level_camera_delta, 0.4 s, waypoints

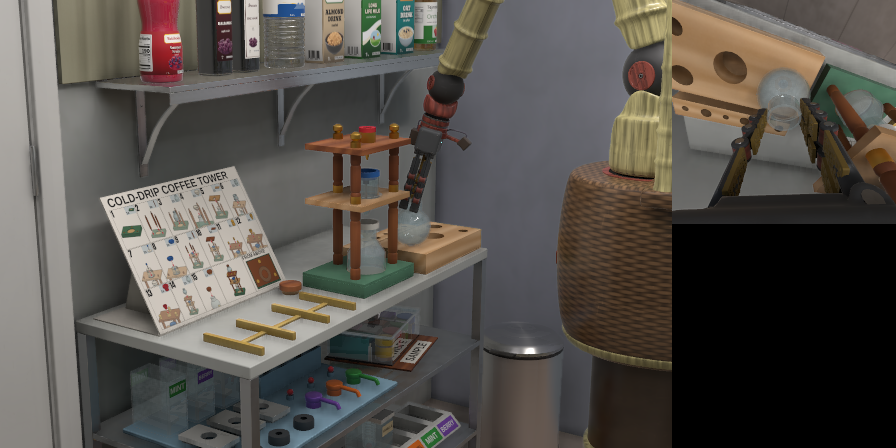R 179 500 2286, -26 96 6, -24 0 -97, 46. Base. Camera 657, 0 24 97, 100 0 0

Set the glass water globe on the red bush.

R483350503500501500490 B500500500
